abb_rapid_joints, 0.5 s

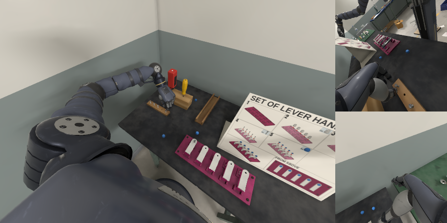R joints 52 62 -13 56 71 -71 36, 617 -614 1128, 38 57 -73, 70 -69 -17, 96, tips 15 -12 123, 21 106 124, 4 106 125, -13 107 122, -28 104 102. L joints 46 58 -50 88 106 -87 -85, 464 304 936, -1 -1 -100, 28 96 -1, 8, tips 15 -31 125, 15 -63 126, 6 -44 74, -10 -41 66, -21 -39 60. Torso joints 754. Base. Head 35 52. Camera 112 43 1458, 50 35 -79, 57 -82 0
T_ROB_R: MoveAbsJ [52.1,62.3,-12.5,56.1,71.5,-71.1,36.5], vmax, fine, tool0;
T_ROB_R: g_MoveTo 96.0;
T_ROB_R: Set_thumb [15.0,-12.0,123.1];
T_ROB_R: Set_index [21.1,105.7,124.2];
T_ROB_R: Set_middle [4.0,106.4,125.3];
T_ROB_R: Set_ring [-12.5,106.7,121.6];
T_ROB_R: Set_little [-28.1,104.4,102.2];
T_ROB_L: MoveAbsJ [46.4,58.5,-49.7,88.0,106.1,-87.2,-85.2], vmax, fine, tool0;
T_ROB_L: g_MoveTo 7.8;
T_ROB_L: Set_thumb [14.5,-30.5,124.7];
T_ROB_L: Set_index [15.3,-62.9,125.8];
T_ROB_L: Set_middle [6.4,-43.7,73.9];
T_ROB_L: Set_ring [-9.6,-40.5,66.2];
T_ROB_L: Set_little [-21.0,-39.2,59.6];
Set_torso [753.6];
Set_base [0.0,0.0,0.0];
Set_head [35.0,52.1];

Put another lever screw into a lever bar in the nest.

T_ROB_R: Set_index [21.1,105.6,124.2];
T_ROB_R: Set_ring [-12.6,106.7,121.6];
T_ROB_L: MoveAbsJ [45.1,58.2,-49.9,88.0,105.2,-85.7,-85.8], vmax, fine, tool0;
T_ROB_L: g_MoveTo 8.0;
T_ROB_L: Set_thumb [14.6,-30.5,124.7];
T_ROB_L: Set_index [14.9,-63.7,125.9];
T_ROB_L: Set_middle [6.3,-43.7,74.0];
T_ROB_L: Set_ring [-9.7,-39.8,65.4];
T_ROB_L: Set_little [-21.6,-39.1,59.6];
